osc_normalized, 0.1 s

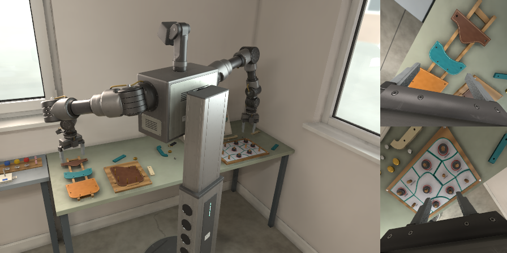R 9 -696 163, 0 0 -100, -77 -63 0, 60. L 577 259 132, 0 0 -100, 0 -100 0, 110. Base. Camera -768 973 970, 55 -73 -41, -78 -62 5

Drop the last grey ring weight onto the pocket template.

[0.006, 0.007, 0.008, 0.000, 0.000, 0.000, -0.09, 0.000, 0.000, 0.000, 0.000, 0.000, 0.000, -1.00, 0.000, 0.000, 0.000]
